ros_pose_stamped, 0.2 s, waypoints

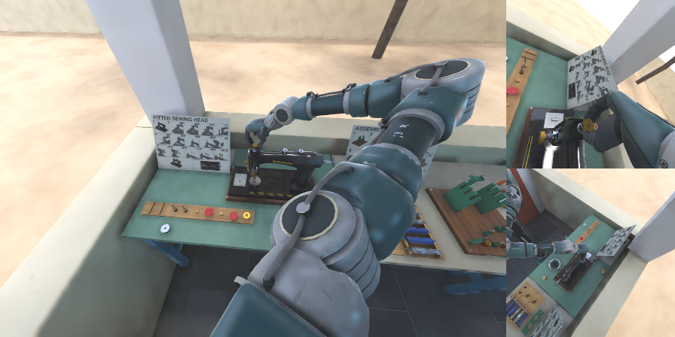R 383 -524 300, 4 -1 -100, 100 -2 4, 17, tips 11 29 124, 23 61 125, 7 61 125, -10 41 57, -22 41 51. Base. Head -57 50. Camera 93 -71 797, 35 -53 -77, -84 -55 0
pose: {position: {x: 0.3826, y: -0.5237, z: 0.3004}, orientation: {x: 0.715, y: 0.699, z: 0.013, w: 0.018}}
gripper: {position: 0.0165}
thumb: {thumb_x: 0.0111, thumb_y: 0.0294, thumb_z: 0.1236}
index: {index_x: 0.0232, index_y: 0.0606, index_z: 0.1248}
middle: {middle_x: 0.0073, middle_y: 0.0611, middle_z: 0.1247}
ring: {ring_x: -0.0102, ring_y: 0.0412, ring_z: 0.0568}
little: {little_x: -0.0216, little_y: 0.0412, little_z: 0.0513}
base: {forward: 0.0000, left: 0.0000, turn_left: 0.000}
head: {pan: -0.990, tilt: 0.875}

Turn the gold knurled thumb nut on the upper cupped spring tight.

pose: {position: {x: 0.3829, y: -0.5243, z: 0.3009}, orientation: {x: 0.718, y: 0.696, z: 0.015, w: 0.018}}
gripper: {position: 0.0012}
thumb: {thumb_x: 0.0227, thumb_y: 0.0613, thumb_z: 0.1099}
index: {index_x: 0.0204, index_y: 0.0443, index_z: 0.1179}
middle: {middle_x: 0.0052, middle_y: 0.0463, middle_z: 0.1179}
ring: {ring_x: -0.0101, ring_y: 0.0421, ring_z: 0.0559}
little: {little_x: -0.0212, little_y: 0.0412, little_z: 0.0511}
base: {forward: -0.0001, left: 0.0000, turn_left: 0.000}
